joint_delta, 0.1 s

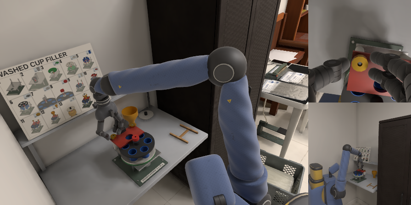R joints 169 -2 -147 98 -17 71 -87, 643 59 184, 0 0 -100, 24 -97 0, 32, tips 0 -28 177, 15 26 178, -15 26 178. Torso joints 227. Base. Camera -143 290 838, 71 -45 -54, -58 -81 -10

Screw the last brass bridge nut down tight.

R501499499502505499265500t500500500i500500500m500500500 B500500500
